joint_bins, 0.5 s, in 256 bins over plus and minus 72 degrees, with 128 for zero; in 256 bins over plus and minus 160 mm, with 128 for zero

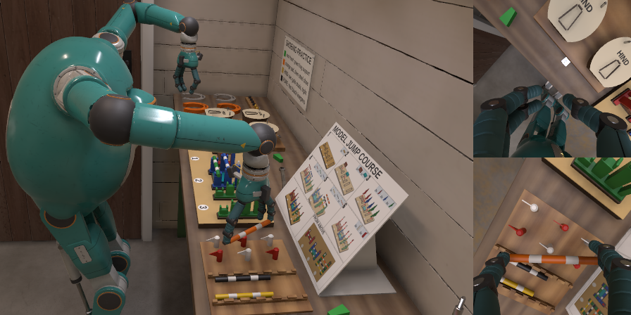R joints 69 96 -68 96 105 -76 -21, 419 -466 98, 1 9 -100, 80 59 6, 117, tips 0 -69 147, 12 60 150, -12 71 146. L joints 88 103 -68 132 -72 86 4, 316 332 189, 1 0 -100, 70 -72 1, 28, tips 0 23 145, 12 -22 146, -12 -22 147. Torso joints 478. Base. Camera 203 -1318 685, 18 89 -42, 98 -16 9

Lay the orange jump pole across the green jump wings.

142 113 131 153 116 117 108 206 128 129 127 128 128 128 128 127 128 128 128 128 128 128 128 128 57 128 128 128 128 128 128 128 128 128 128 128 128 128
